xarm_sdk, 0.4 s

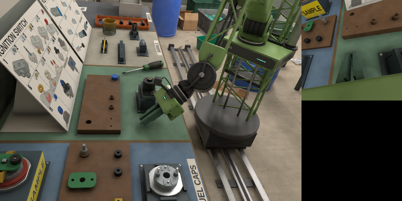R 1106 116 18, 69 -35 -63, -49 -87 -6, 8. Base. Camera 1558 520 559, -62 -51 -59, -69 71 11
arm.set_servo_cartesian([1106.4, 115.6, 17.9, -174.7, -50.8, -33.8])
arm.set_gripper_position(64)
base.move(0.0, 0.0, 0.0)

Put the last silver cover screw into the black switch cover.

arm.set_servo_cartesian([1094.6, 104.0, 37.2, -142.9, -38.7, -88.5])
arm.set_gripper_position(3)
base.move(0.1, 0.1, 0.0)
